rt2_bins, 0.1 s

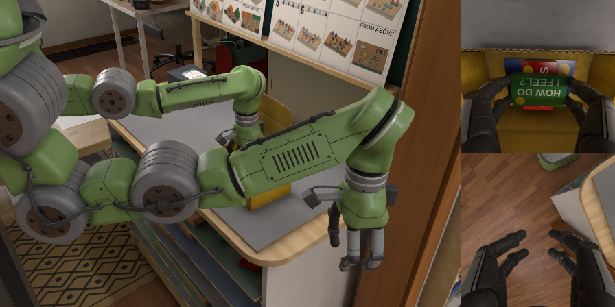R 520 -399 186, 0 0 -100, 34 94 0, 35, tips 19 -26 147, 18 26 146, -18 25 146, -18 -26 146. L 548 50 52, 0 0 -100, -14 99 0, 84, tips 18 52 147, 18 -49 147, -18 -49 147, -18 51 146. Base. Camera 147 -760 718, 33 76 -56, 91 -41 -2

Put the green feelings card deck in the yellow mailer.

0 128 128 128 128 128 128 183 128 128 128 128 128 128 128 128 128 128 128 128 128 128 128 128 128 128 89 128 138 128 128 108 130 128 108 130 128 150 130 128 128 128
